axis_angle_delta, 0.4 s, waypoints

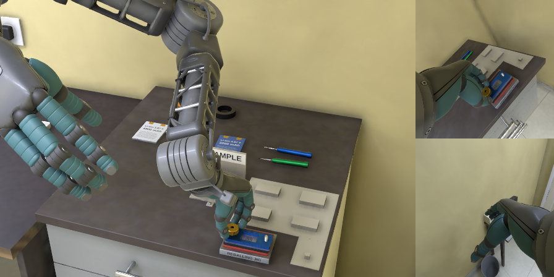R 571 -60 1243, 46 52 -72, 81 -58 10, 96, tips 15 -12 123, 21 106 124, 4 106 125, -13 107 122. L 475 295 847, 0 0 -100, 2 -100 0, 26, tips 15 -27 125, 24 -68 125, 6 -68 126, -10 -40 66. Base. Camera 966 -362 1547, -54 65 -53, 77 64 -1

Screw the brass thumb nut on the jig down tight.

right position: 0.0 0.0 0.0
left position: 0.0 0.1 0.0; rotation: -0.49 0.08 -0.87 0.5; gripper: 1.6; thumb: 0.0 -0.3 -0.1; index: 0.0 0.8 0.0; middle: 0.0 0.3 -0.1; ring: 0.0 0.0 -0.1
base: 0.0 0.0 0.0
